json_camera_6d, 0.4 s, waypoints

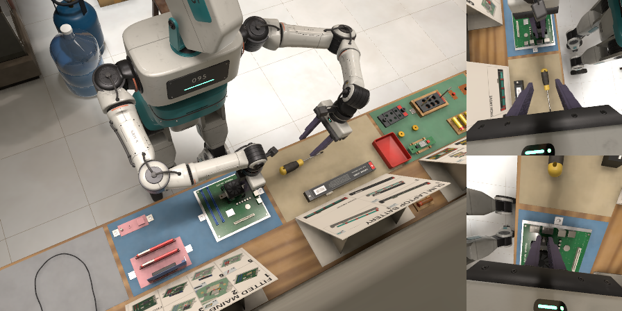R 42 108 1384, -9 41 91, 44 83 -34, 18. L 260 -37 1317, -38 53 76, -47 -82 33, 59. Base. Camera 1335, 9 -42 -90
{"right": {"position": [0.042, 0.108, 1.384], "rotation": [0.894, -0.367, 0.257, 0.438, 0.833, -0.337], "gripper": 0.018}, "left": {"position": [0.260, -0.037, 1.317], "rotation": [-0.797, 0.226, -0.560, -0.466, -0.820, 0.332], "gripper": 0.059}, "base": [0.000, 0.000, 0.000]}

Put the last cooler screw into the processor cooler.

{"right": {"position": [0.043, 0.098, 1.365], "rotation": [0.894, -0.367, 0.257, 0.439, 0.832, -0.339], "gripper": 0.018}, "left": {"position": [0.260, -0.037, 1.317], "rotation": [-0.797, 0.226, -0.560, -0.466, -0.820, 0.332], "gripper": 0.059}, "base": [0.000, 0.000, 0.000]}
